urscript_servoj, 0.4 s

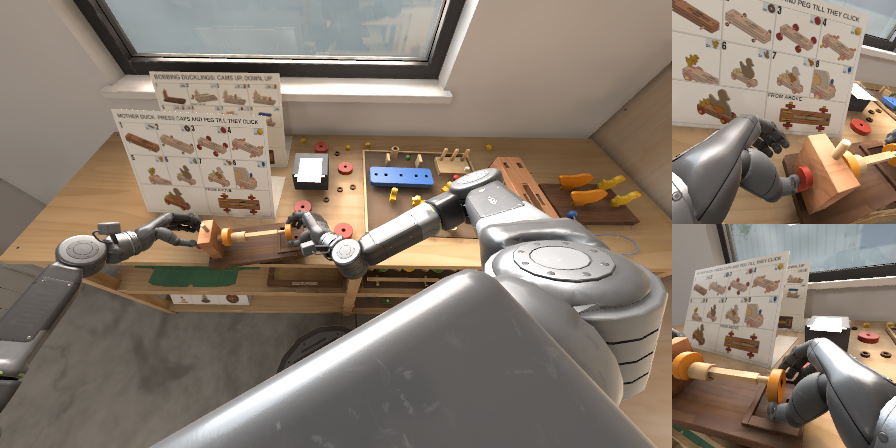R joints 51 46 -102 121 -31 -67 147, 419 -77 55, 47 58 -67, 88 -38 29, 43, tips 14 15 125, 21 75 126, 4 72 125, -12 66 122, -27 69 109. L joints 43 44 -53 78 107 -43 -1, 523 152 63, -22 -71 -67, -95 30 0, 40, tips 15 -19 124, 21 -75 125, 4 -75 125, -12 -75 122, -27 -77 110. Torso joints 324. Base. Head -27 55. Camera 65 -32 603, 49 -26 -83, -46 -89 1
servoj([0.8886, 0.8022, -1.7716, 2.1178, -0.5346, -1.1707, 2.5699]) # right
rq_move(141) # right
set_thumb([0.014, 0.015, 0.125]) # right
set_index([0.021, 0.075, 0.126]) # right
set_middle([0.004, 0.072, 0.125]) # right
set_ring([-0.012, 0.066, 0.122]) # right
set_little([-0.027, 0.069, 0.109]) # right
servoj([0.7561, 0.7695, -0.9209, 1.3584, 1.8683, -0.7570, -0.0110]) # left
rq_move(148) # left
set_thumb([0.015, -0.019, 0.124]) # left
set_index([0.021, -0.075, 0.125]) # left
set_middle([0.004, -0.075, 0.125]) # left
set_ring([-0.012, -0.075, 0.122]) # left
set_little([-0.027, -0.077, 0.110]) # left
set_torso([0.324])
set_base([0.000, 0.000, 0.0000])
set_head([-0.4752, 0.9678])

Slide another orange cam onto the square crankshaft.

servoj([0.9186, 0.7202, -1.7725, 2.0904, -0.4739, -1.2164, 2.5349]) # right
rq_move(182) # right
set_thumb([0.015, 0.019, 0.125]) # right
set_index([0.021, 0.072, 0.126]) # right
servoj([0.7561, 0.7700, -0.9210, 1.3595, 1.8679, -0.7561, -0.0099]) # left
set_thumb([0.016, -0.019, 0.124]) # left
set_index([0.022, -0.074, 0.125]) # left
set_ring([-0.012, -0.076, 0.122]) # left
set_base([0.000, 0.000, -0.0005])
set_head([-0.4762, 0.9672])
